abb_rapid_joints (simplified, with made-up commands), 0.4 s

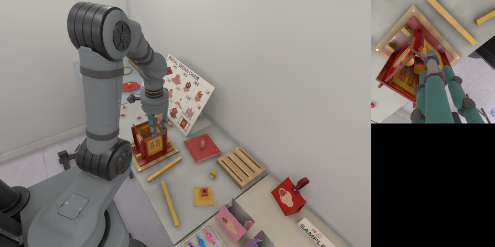R joints -35 2 11 128 -12 47 22, 414 240 923, 0 1 -100, -3 -100 -1, 32. Torso joints 721. Base. Camera 165 -252 1505, 45 56 -70, 80 -59 5
MoveAbsJ [-34.9,1.7,11.4,128.0,-11.5,46.9,22.2], v10, fine, tool0;
g_MoveTo 32.2;
Set_torso [720.8];
Set_base [0.0,0.0,0.0];

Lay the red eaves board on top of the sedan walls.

MoveAbsJ [-29.0,2.5,16.5,115.4,-14.7,56.3,15.8], v200, fine, tool0;
Set_base [-0.1,0.2,0.0];
